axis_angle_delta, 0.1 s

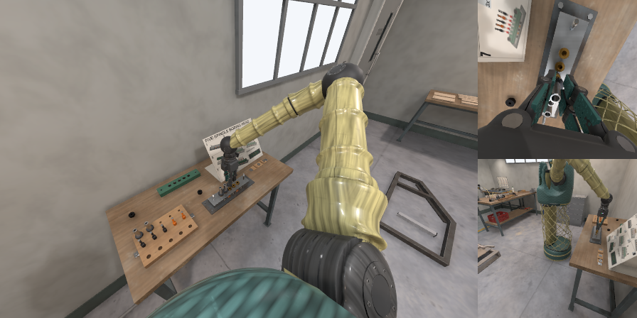R 612 -434 938, 0 0 -100, -100 -2 0, 17. Base. Camera 114 -58 1608, 57 -51 -64, -66 -75 0

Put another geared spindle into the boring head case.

position: 0.0 0.0 -0.3; gripper: 0.0
base: 0.0 0.0 0.0
